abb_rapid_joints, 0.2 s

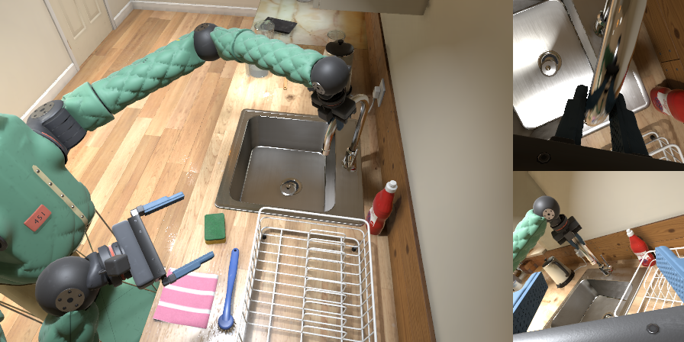R joints 56 40 -17 136 -122 68 51, 649 -143 604, 74 67 -7, 60 -71 -38, 110. L joints 109 41 -92 82 80 -104 -88, 921 323 481, 22 30 -93, 81 -59 0, 23. Torso joints 621. Camera 819 -440 1130, -11 64 -76, 99 16 -1
T_ROB_R: MoveAbsJ [56.1,39.5,-17.0,136.4,-122.4,68.3,50.7], vmax, fine, tool0;
T_ROB_R: g_MoveTo 110.0;
T_ROB_L: MoveAbsJ [108.7,40.6,-91.6,82.4,80.1,-103.8,-88.0], vmax, fine, tool0;
T_ROB_L: g_MoveTo 22.9;
Set_torso [621.2];

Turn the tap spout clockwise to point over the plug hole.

T_ROB_L: MoveAbsJ [108.7,43.7,-90.9,86.4,79.7,-101.9,-93.6], vmax, fine, tool0;
T_ROB_L: g_MoveTo 0.0;
